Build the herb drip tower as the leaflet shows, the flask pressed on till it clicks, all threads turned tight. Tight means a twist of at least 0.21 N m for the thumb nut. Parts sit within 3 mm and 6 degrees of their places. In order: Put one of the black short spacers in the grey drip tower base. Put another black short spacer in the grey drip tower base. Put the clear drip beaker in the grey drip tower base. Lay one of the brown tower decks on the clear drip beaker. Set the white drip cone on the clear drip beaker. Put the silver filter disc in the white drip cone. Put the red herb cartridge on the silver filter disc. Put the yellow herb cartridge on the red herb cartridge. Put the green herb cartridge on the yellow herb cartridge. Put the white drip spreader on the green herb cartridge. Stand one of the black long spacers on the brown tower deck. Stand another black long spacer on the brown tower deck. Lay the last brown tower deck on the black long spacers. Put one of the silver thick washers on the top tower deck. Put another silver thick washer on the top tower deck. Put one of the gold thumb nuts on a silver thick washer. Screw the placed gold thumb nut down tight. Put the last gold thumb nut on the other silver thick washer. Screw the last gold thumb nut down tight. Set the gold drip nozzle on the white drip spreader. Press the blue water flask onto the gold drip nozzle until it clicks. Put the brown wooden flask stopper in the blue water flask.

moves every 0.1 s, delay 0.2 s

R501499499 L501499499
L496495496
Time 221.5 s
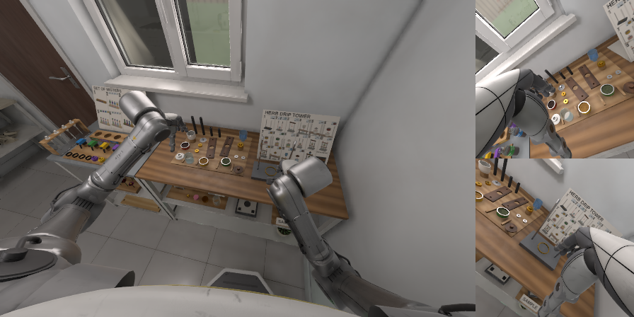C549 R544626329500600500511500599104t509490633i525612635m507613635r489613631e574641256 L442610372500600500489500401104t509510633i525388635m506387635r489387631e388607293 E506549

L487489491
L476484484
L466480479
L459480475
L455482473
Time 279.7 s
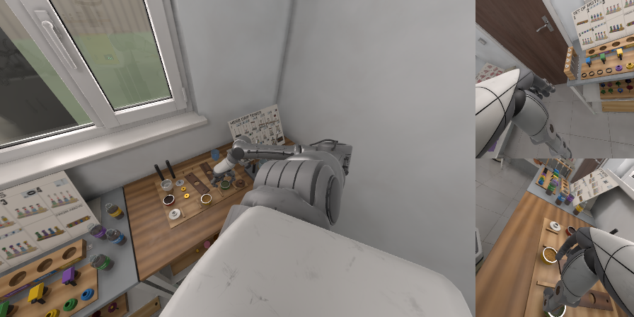C544 R481660369504600496407503464038t513514628i516588629m507547580r489543571e577593351 L360599151500600500591500459104t509510633i525388635m506387635r489387631e439603101 E434544

R450510520500483501500
R452515524500484500500
R456517528500487500500
R463520530500490501500
R469521529501493501500
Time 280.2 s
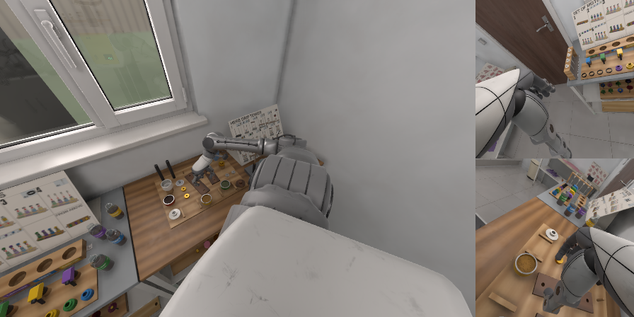C544 R455666379506600496422502437038t513514628i516588629m507547580r489543571e544601364 L360599151500600500591500459104t509510633i525388635m506387635r489387631e439603101 E434544

R479518524501496500500
R487513518501498500500
R495507509
R499502503
hold
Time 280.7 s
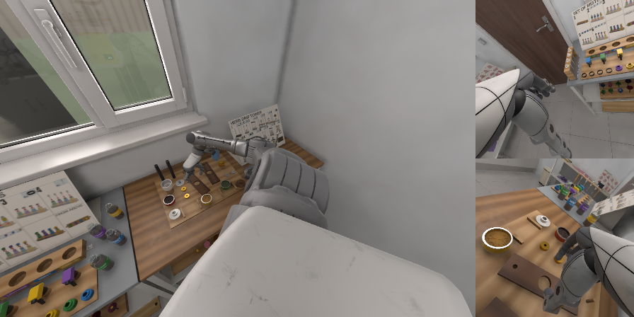C544 R443675391505600495428501430038t513514628i516588629m507547580r489543571e524604365 L360599151500600500591500459104t509510633i525388635m506387635r489387631e440603101 E434544

hold
hold
hold
R501507499
R501516499500499500500
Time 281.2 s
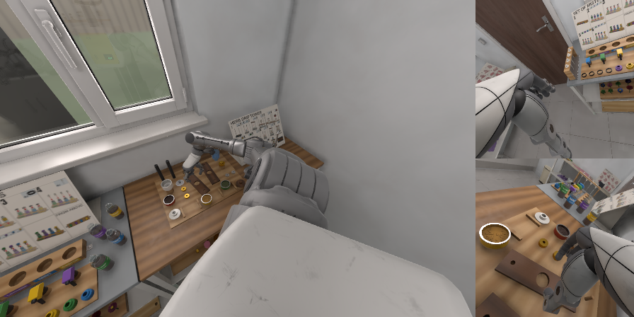C544 R443675391505600496428501430038t513514628i516588629m507547580r489543571e524604365 L360599151500600500591500459104t509510633i525388635m506387635r489387631e440603101 E434544

R500521499
R500520499
R501518499
R502514499t500502498i500499498
R501508500t501505495i500496495
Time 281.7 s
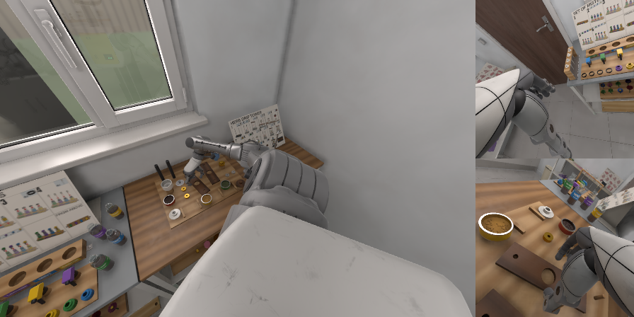C544 R443685391505600496429501430038t513514628i516588629m507547580r489543571e520607362 L360599151500600500591500459104t509510633i525388635m506387635r489387631e440603101 E434544

R501505499i500496495
Ri500495497
Rt500501499i500495499
Rt499497504
Rt499500503i500499499
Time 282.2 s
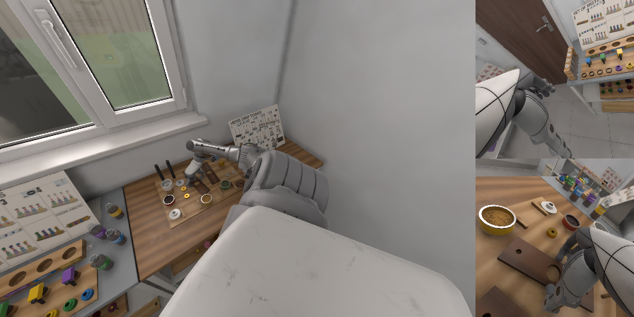C544 R443688391505600496429501430030t514518623i516581624m507547580r489543571e518608361 L360599151500600500591500459104t509510633i525388635m506387635r489387631e440603101 E434544

Rt500505502i501497499m500500498r500500498
Rt500506499i500498499m500500497r500500497
Rt501507497i501496499m500500496r500500497
Rt500505497i500495499m500500497r500501497
R500499500m500500498
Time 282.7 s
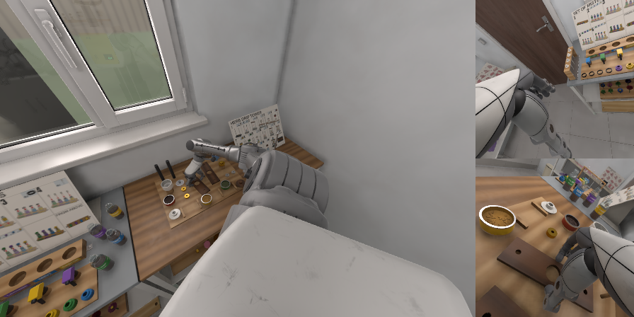C544 R443688391505600496429501430029t514519624i517580623m507547576r489543568e518608362 L360599151500600500591500459104t509510633i525388635m506387635r489387631e439603101 E434544

R500496500t500503500
R500493500t500505499i501494499m500500499r500500499
R501490499t500507499i501494499m500500498r500500498
R501489499t500508498i501493498m500500498r500501498
R501489499t500509498i501492498m500500497r500501498
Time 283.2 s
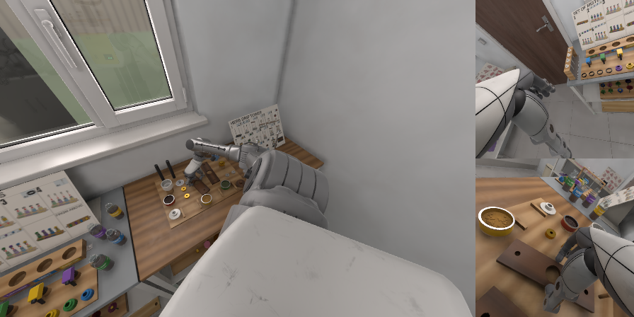C544 R443686391505600496429501430029t514518624i517579623m507547574r489544565e520608362 L360599151500600500591500459104t509510633i525388635m506387635r489387631e440603101 E434544

R501488500t500509498i501491497r500501498
R501483500t500510498i501490497m500501498
R501476500500502500500t501511498i502489497m500501498r500501498
R502465500499506500500t501512498m500501498
R505455501499511501500t501512498m500500498r500500498
